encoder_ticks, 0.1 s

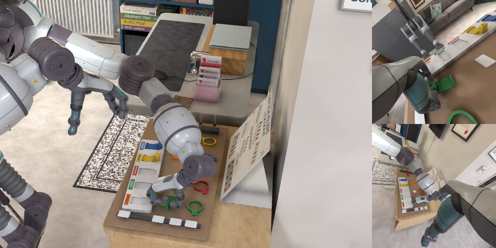R joints 82 91 -29 130 111 -74 -1, 476 -341 524, 0 0 -100, 72 70 0, 119, tips 21 -14 152, 30 130 154, 6 130 155. L joints 96 -1 -101 54 -72 97 46, 648 -124 22, -1 1 -100, 99 -16 -1, 16, tips 24 -32 133, 26 -84 135, 9 -55 93. Torso joints 468. Camera 739 -1412 1230, -2 84 -55, 100 4 3
2985,3084,1715,3526,3309,1203,2033,119,21,-14,152,30,130,154,6,130,155,3135,2040,902,2665,1228,3152,2573,16,24,-32,133,26,-84,135,9,-55,93,468

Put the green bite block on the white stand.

2984,3085,1714,3526,3309,1204,2032,119,21,-14,152,30,130,154,6,130,155,3135,2040,902,2665,1228,3152,2573,6,24,-41,133,26,-77,135,9,-54,92,468
